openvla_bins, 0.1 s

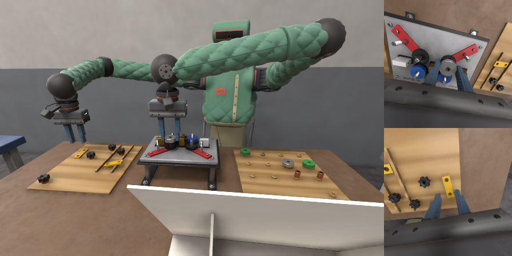R -448 46 715, 1 92 38, -100 2 0, 32. L -71 28 600, 1 92 38, -100 -2 9, 37. Camera 376, -1 -92 -38

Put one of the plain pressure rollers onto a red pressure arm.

128 128 128 128 128 128 74 128 130 129 128 128 128 0
